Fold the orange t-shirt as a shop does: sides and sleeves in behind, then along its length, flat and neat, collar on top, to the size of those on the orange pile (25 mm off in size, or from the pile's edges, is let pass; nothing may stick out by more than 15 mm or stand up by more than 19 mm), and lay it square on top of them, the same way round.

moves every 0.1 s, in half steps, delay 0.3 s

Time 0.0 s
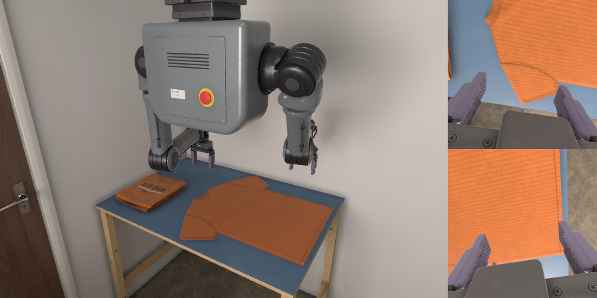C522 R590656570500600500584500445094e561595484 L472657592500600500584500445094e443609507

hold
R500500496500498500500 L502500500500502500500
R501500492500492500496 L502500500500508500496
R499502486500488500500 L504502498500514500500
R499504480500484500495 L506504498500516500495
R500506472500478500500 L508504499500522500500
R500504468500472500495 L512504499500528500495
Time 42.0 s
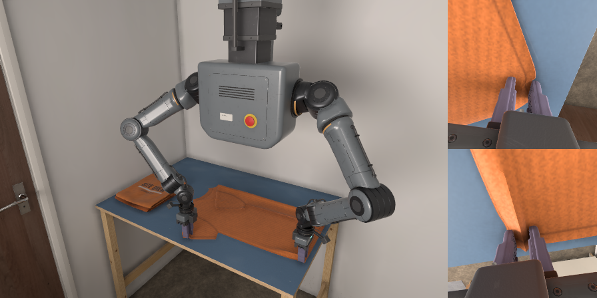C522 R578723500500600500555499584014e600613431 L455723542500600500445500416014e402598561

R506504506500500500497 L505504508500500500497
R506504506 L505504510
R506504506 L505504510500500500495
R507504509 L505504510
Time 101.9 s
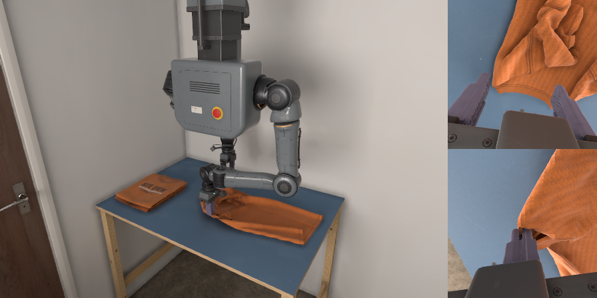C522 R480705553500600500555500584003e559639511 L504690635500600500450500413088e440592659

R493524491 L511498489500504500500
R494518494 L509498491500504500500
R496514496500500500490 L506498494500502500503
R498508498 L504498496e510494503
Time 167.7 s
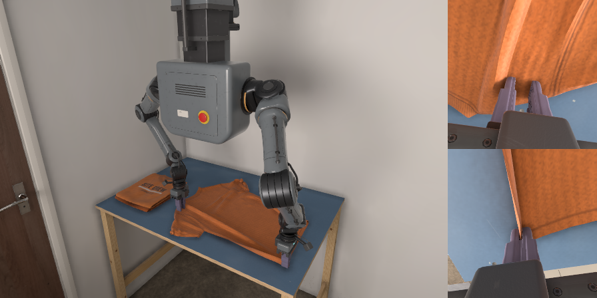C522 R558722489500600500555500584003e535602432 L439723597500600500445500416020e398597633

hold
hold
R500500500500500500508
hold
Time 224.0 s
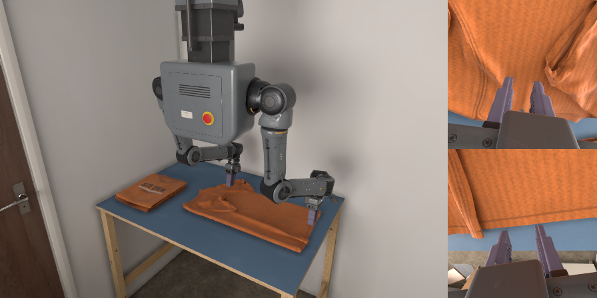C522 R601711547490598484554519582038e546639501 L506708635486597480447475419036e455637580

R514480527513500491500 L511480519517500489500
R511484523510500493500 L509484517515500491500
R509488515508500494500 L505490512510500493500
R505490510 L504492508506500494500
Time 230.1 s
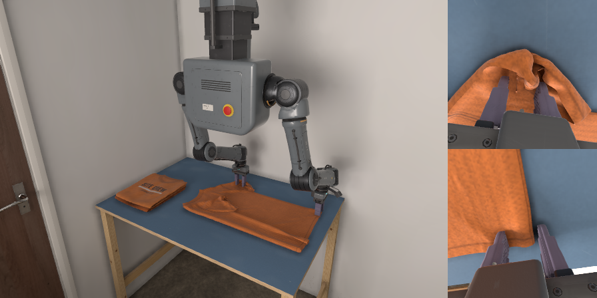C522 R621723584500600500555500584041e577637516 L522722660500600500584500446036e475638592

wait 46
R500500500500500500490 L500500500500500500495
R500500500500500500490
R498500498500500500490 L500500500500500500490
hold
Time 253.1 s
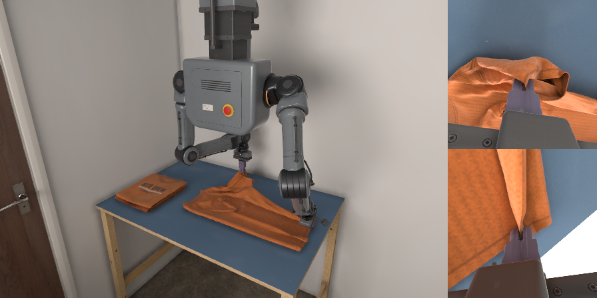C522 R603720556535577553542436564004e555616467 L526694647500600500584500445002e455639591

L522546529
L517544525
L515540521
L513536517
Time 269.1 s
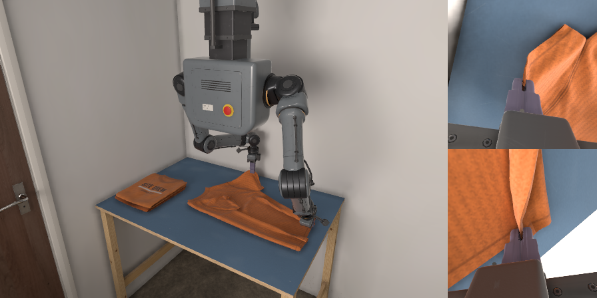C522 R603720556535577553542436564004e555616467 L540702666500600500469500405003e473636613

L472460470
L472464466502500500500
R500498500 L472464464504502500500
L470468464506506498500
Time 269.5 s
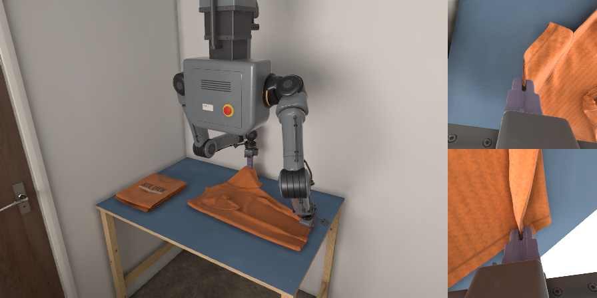C522 R603720556535577553542436564004e555616466 L535692660500600500469500405003e474638601

R500500498 L470472464508508496500
L466474462510508497500e467500448
L466476460512508497500e459500451
R498500498 L466482458512508497500
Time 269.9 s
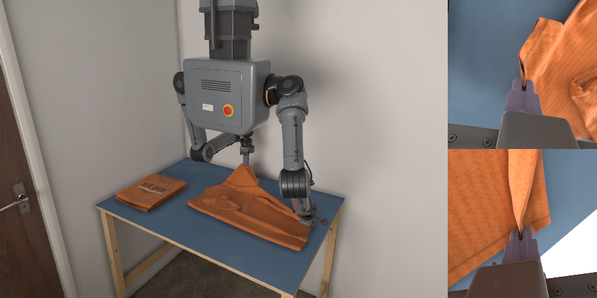C522 R603720556535577553542436564004e555616466 L528685652501600505465505406003e469639588

L464486458510510497500
L464490458510510497500
L466494458510508497500
R498500500 L464498460510508495500
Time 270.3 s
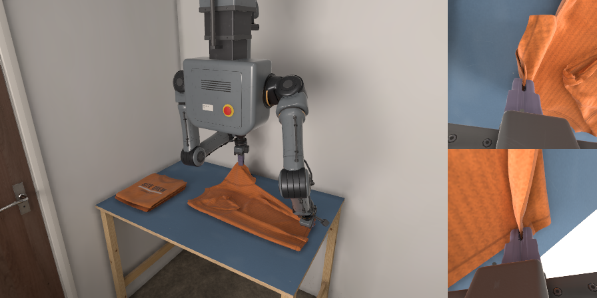C522 R602720556535577553542436564004e555616466 L520680643505599514459515410003e458638579

R498500498 L464500460512510495500
L466504458512510497500
R500500500 L470508460510508497500
R500500500 L474510466508508494500e426460630
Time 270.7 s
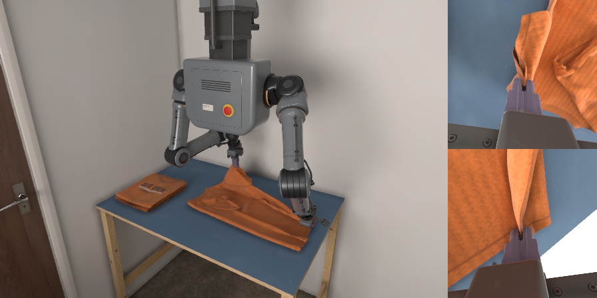C522 R602720555535577553542436564004e555616466 L513679633509597523454524414003e436636582

L478510473506508496500e453456641
R500500498 L481512475506506498500e479448651
R500500498 L481514475504504498500e505448651
L483514481504504496500e530448636
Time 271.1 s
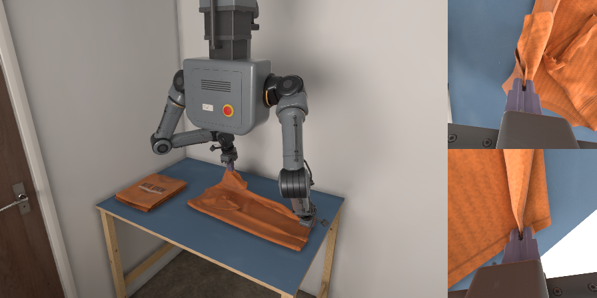C522 R602720555535577553542436564004e555616466 L507680625514595529450532420003e418627611

L483516485504504498500e549452617
R500500498 L483516483506504498500e560458598
L483518481506506498500e577462587
R498500498 L481520481506506498500e586472567
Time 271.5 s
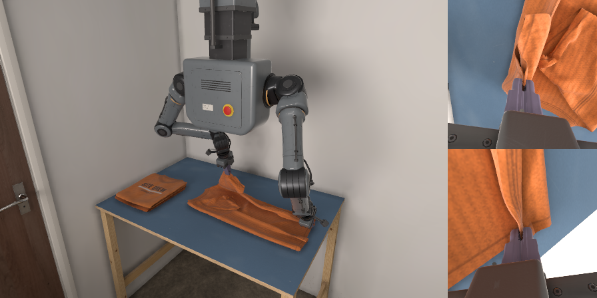C522 R602720555535577553542436564004e555615466 L502683620516593532448536422003e423616641

L483522483508506498500e584484543
R498500498 L481528479510506499500e585496527
R498500496 L476534472510508497500e586506509
L476540472512508497500e580516495
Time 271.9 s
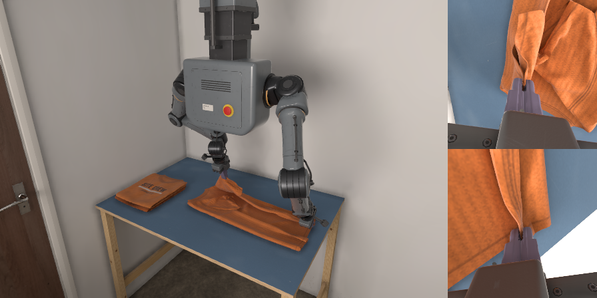C522 R602720555535577553542436564004e554615466 L498687615519591536445541427003e441609656

R500500496 L478542473512510497500e567524480
R498502498 L477544475512510497500e558528471
R498502498 L481546477512508497500
R498500498 L483544479510508497500
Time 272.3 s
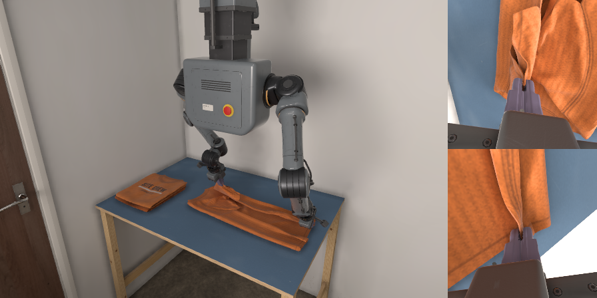C522 R602720554535577553542436564004e554615465 L493696609524587543442548434003e459612656

L485542483510508497500
R498500498 L489540487508506496500
L491538489508506498500
R498500498 L494532492508506498500
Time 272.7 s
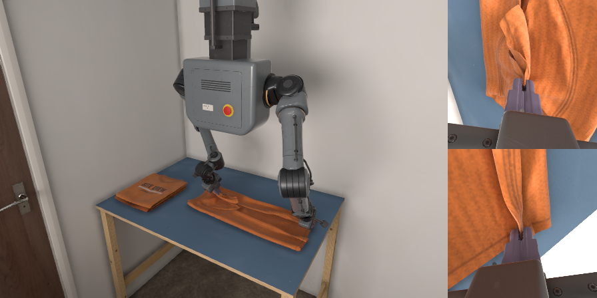C522 R601720554535577553542436564004e554615465 L489706605530582549440556443003e470618648

L494528492506504498500
L494526494504504498500e514516471
R500502500 L496522498504504498500e506518470
R500502498 L498518498504504500500e500516474
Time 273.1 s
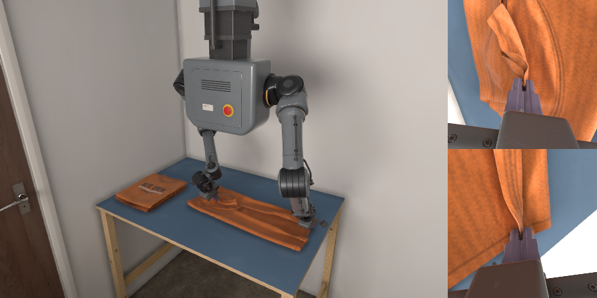C522 R601720553535577553542436564004e554615465 L487713603533579552439560448003e476623641

L498514498504502500500e499512478
Le499508486
L500502500
hold
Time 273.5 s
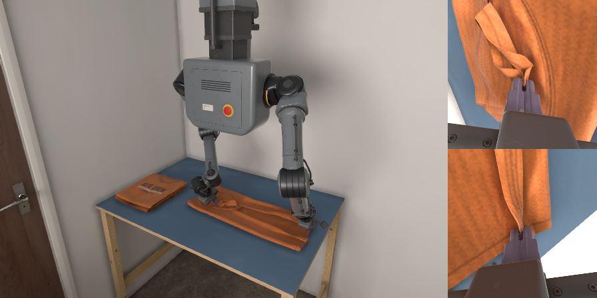C522 R601720553535577553542436564004e554615465 L487718602535577553438562452003e477626635

hold
hold
hold
hold
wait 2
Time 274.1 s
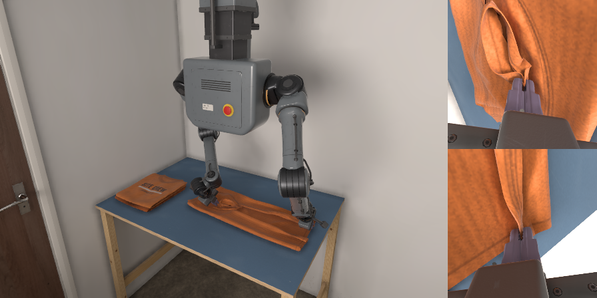C522 R601720553535577553542436564004e554615465 L487718602535577553438562452003e477626634

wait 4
R500498500500500500509 L500500500500500500510
R500498502500500500515 L502498502500500500513
R502496504 L504496502
R504496506500500500520 L504496504500502500518
R504496504 L504496504
R504494504500500500508 L504496502500500500513
R502496504 L504496502
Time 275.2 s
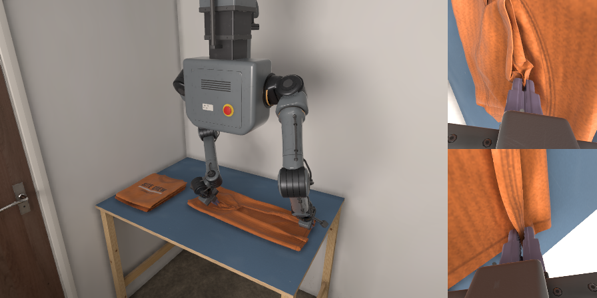C522 R601719554535577553542436564022e554615465 L487717603535577553438562452014e477626635

R502498504 L504498504
R502496504 L504498504
R502496502
R498498496 L498498498e498498506
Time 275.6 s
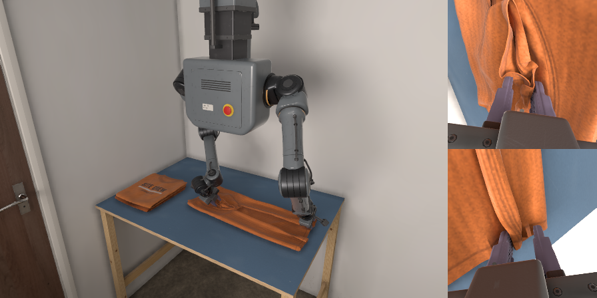C522 R602718555535577553542436564030e554615465 L488716603535577553438562452027e477625636

R494500492 L496496494e496500506
R491500487 L494496492e490502501
R489498483 L493496488e486504497
R487496479 L491492485e482506497
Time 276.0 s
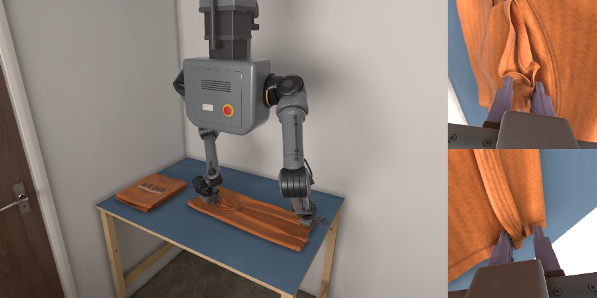C522 R602718554535577553542436564030e554614464 L488716603535577553438562452027e477625637

R485494475 L489490485e478506499
R485492475 L489488485e476506499
R485490475496500502500 L491486485e476504501
R487488475490500505500 L493484490
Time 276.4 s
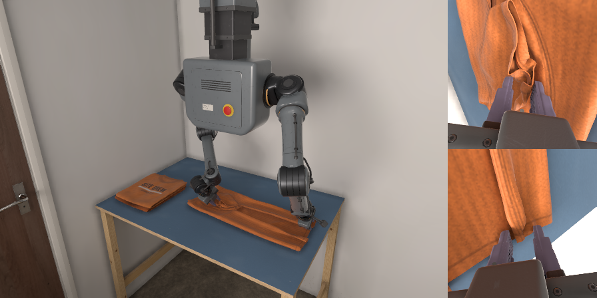C522 R599717550535577553542436564030e553611462 L486714600535577553438562452027e473626637

R489488475483500511500 L494482494
R491486477481500513500e507482486 L496484496496498502500
R491486479481500513500 L498484496488498507500
R491484481481500513500 L498484498481498511500
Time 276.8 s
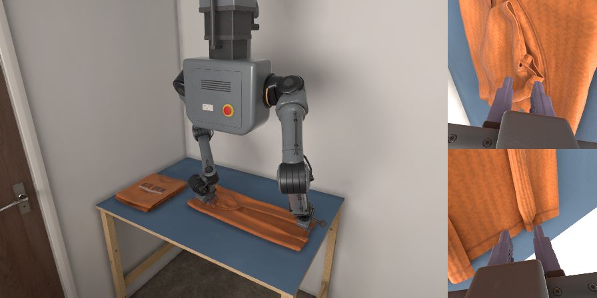C522 R596715544532582547545443569030e553607458 L484711598535577553438562452027e467627637

R493480482481500511500 L500482500479498513500
R495480484481500511500 L504482502477498515500
R495480486483500513503 L506482506475496515504
R499478490483500513500 L509482513477496515500e581436547
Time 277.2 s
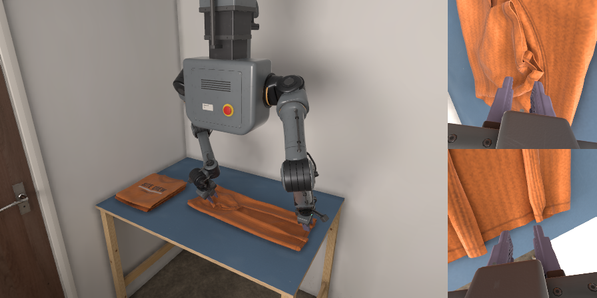C522 R594711539524591535550458576030e555603455 L484707597528586543435550444027e468622644

R501476490481500513506 L509484517479496515508e560418562
R500476494481500513500 L509484521477496515500e500412574
R498476496483498513508 L515480523475496515500e464422570
R500474496483498513500 L523478523475498513500e457434554
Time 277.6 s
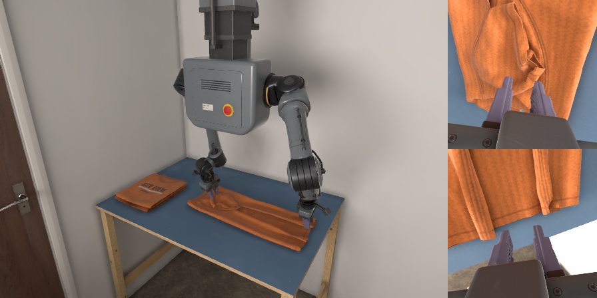C522 R593706536515596522553474581030e560602454 L486703599517594528432532435035e481609655

R506472494481500511500 L531480526475498513504e454446539
R504476500483500511500 L526484530479498511500e452460529
R502482502487500509500 L520486527483498509500e455474519
R504486498490500507500 L517490521488498507500e463486510
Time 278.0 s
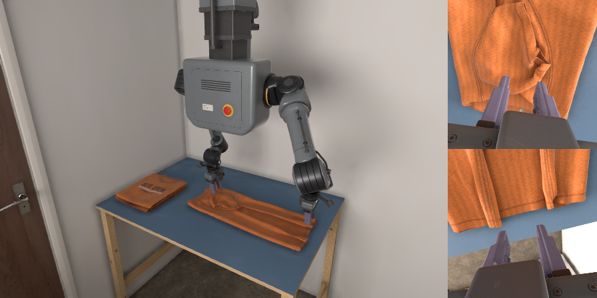C522 R594700535506599509554489583038e565607458 L490699604506599511431512429039e472594667

R504490498492500506503e535518522 L515494517492498506500e474492506
R502494500e529508512 L509496511
Re514504505 L504498502498500500500
L498500498
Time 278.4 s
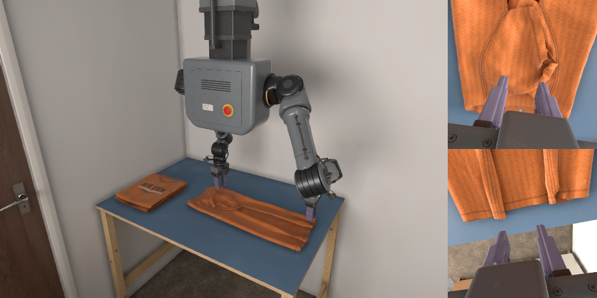C522 R595696535501600501555499584038e570613464 L494696610501600501431501427039e464590670

hold
hold
hold
hold
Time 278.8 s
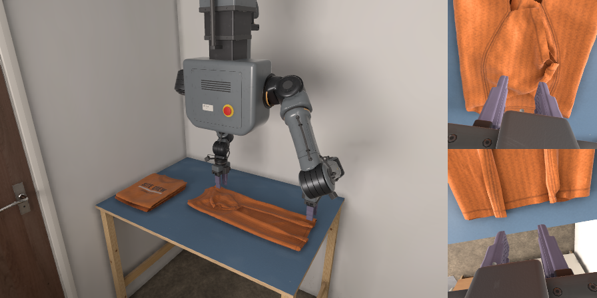C522 R595696535501600500554500584041e572613464 L494696610501600500431500427039e463590671

hold
L496504496e492508496
L491508489500500500493e483518491
L485512483e473526488
L481514481500500500486e465530484
L479518481e459532480
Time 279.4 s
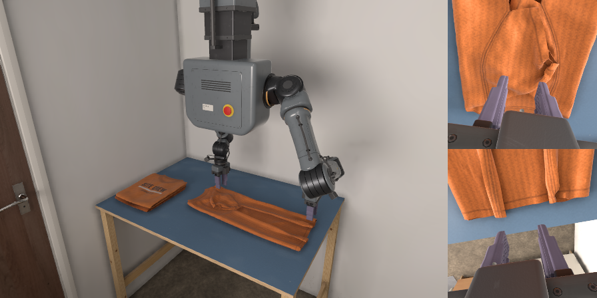C522 R595696535500600500554500584041e572613464 L493697609500600500431500427039e461592670

L481522481500500500487e461532480
L483526483e475526482
L485528485500500500496e485520485
L489530487e481520483
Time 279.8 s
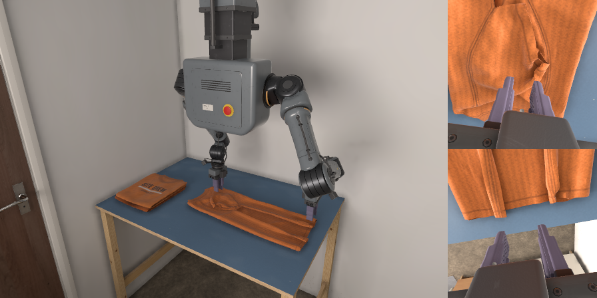C522 R595696535500600500554500584041e572613464 L489701605500600500431500427017e453599666

L489534487e475522480
L489536489e483520483
L492538494e495518486
L496538496e493520484
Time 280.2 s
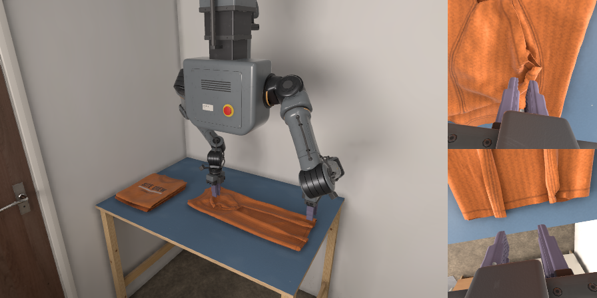C522 R595696535500600500554500584041e572613464 L486708602500600500431500427013e449603662

L496538496500500500500e485522479
L496530498e489516483
L500520500
L502510500
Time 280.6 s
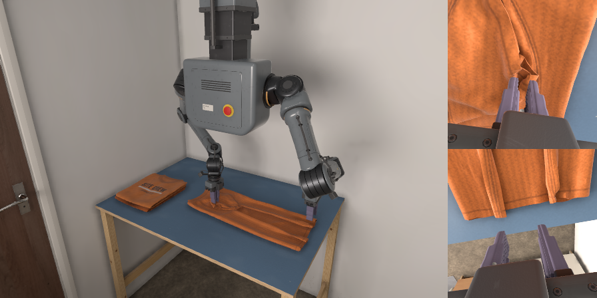C522 R595696535500600500554500584041e572613464 L485717600500600500431500427013e446608658

hold
hold
hold
hold
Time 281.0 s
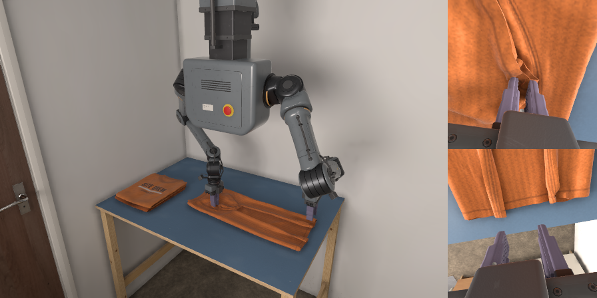C522 R595696535500600500554500584041e572613464 L485719600500600500431500427013e446609657

hold
L500502500
L500504500
hold
L500502500
L500502500
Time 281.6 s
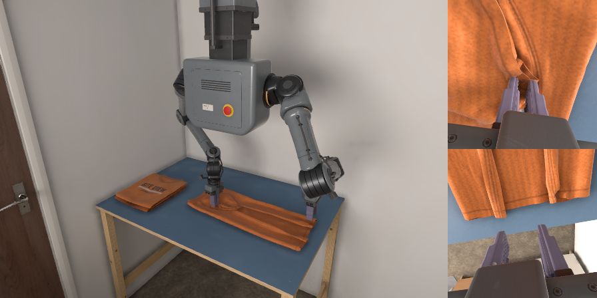C522 R595696535500600500554500584041e572613464 L485720600500600500431500427013e446609657

L500504500
hold
L500502500
L500502500
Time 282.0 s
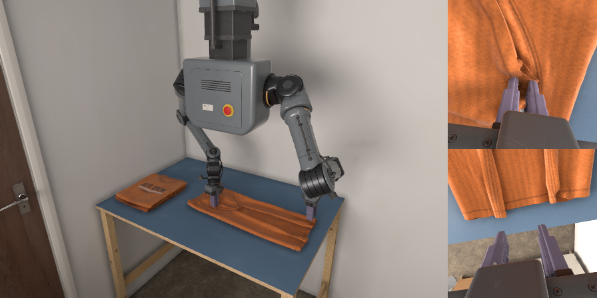C522 R595696535500600500554500584041e572613464 L485720600500600500431500427013e446609657

L500504500
hold
L500502500
hold
hold
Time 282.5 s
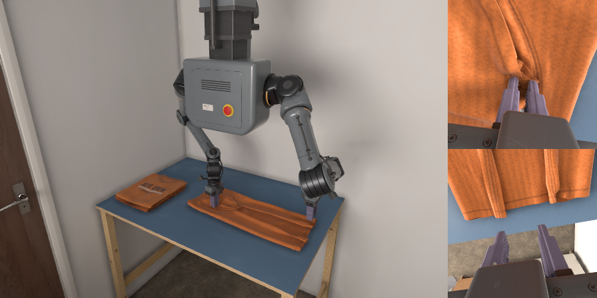C522 R595696535500600500554500584041e572613464 L485721600500600500431500427013e447610657

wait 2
L500502500
L500504500
hold
L500502500
L500502500
L500504500
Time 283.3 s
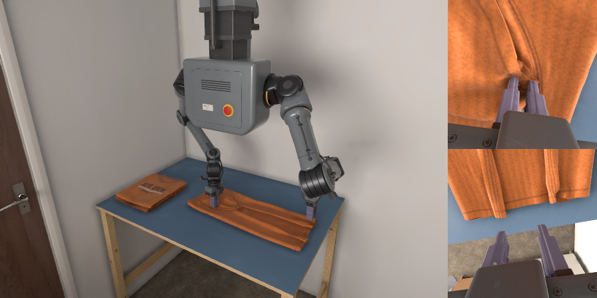C522 R595696535500600500554500584041e572613464 L485721600500600500431500427013e447610657

hold
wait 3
L500492500
L500482500
L502470500
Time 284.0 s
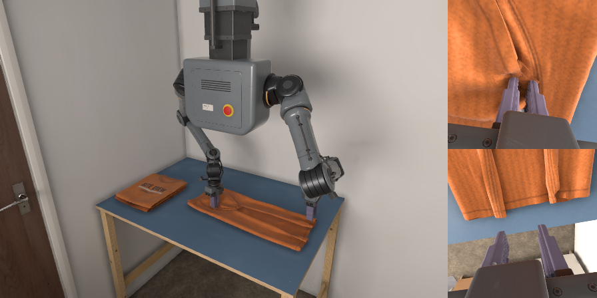C522 R595696535500600500554500584041e572613464 L485722600500600500431500427013e447610657

L504458500500500500503
L508452502
L512450505500500500508
L514450505e506490508
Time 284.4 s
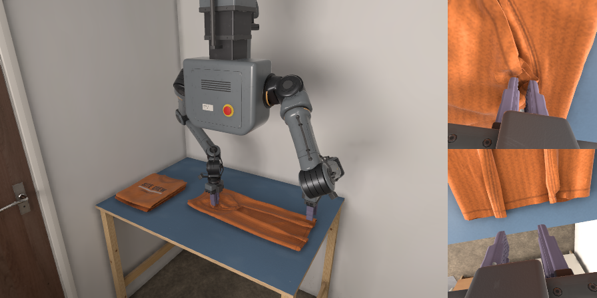C522 R595696535500600500554500584041e572613464 L485715600500600500432500427013e445608658

L516450505500500502514e513492509
L520448505e518494507
L522450505500500500503e522494507
L518460505
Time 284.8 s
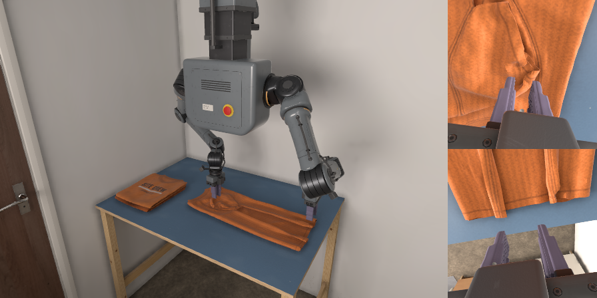C522 R595696535500600500554499584041e572613464 L488704601500600500432500427027e445606660

L512472505
L506484502
hold
hold
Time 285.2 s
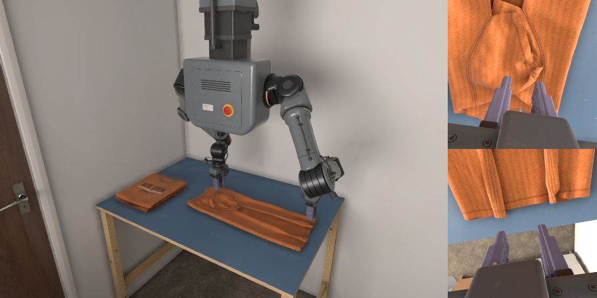C522 R595696535500600500554500584041e572613464 L492695602500600500432500427030e449604662

hold
R500496500 L500496500
R500482500e502484502 L500482500e504484498
R500466500e502468502 L502466500e504468498
R500456500e504460502 L500456500e504460500
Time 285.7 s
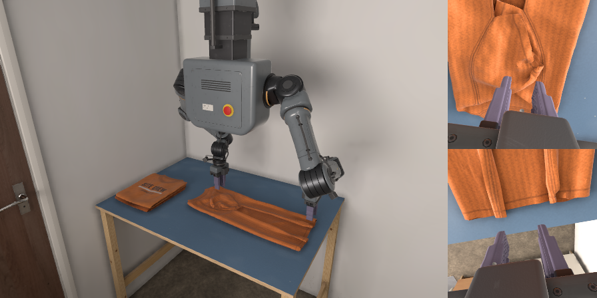C522 R595696535500600500554500584041e572613464 L492694602500600500432500427030e449604662

R500456500e504462502 L498456500e504462500
R500460500e502464502 L500460500e504464498
R500470500e498464502 L502470500e500466498
R500486500e496474502 Le498476496
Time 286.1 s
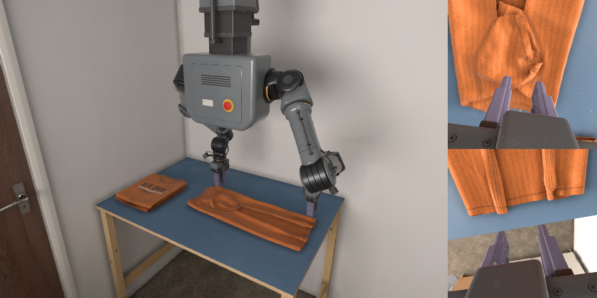C522 R595688535500600500554500584041e573605464 L492686602500600500431500427030e450596662

Re496490502
hold
hold
L500498500
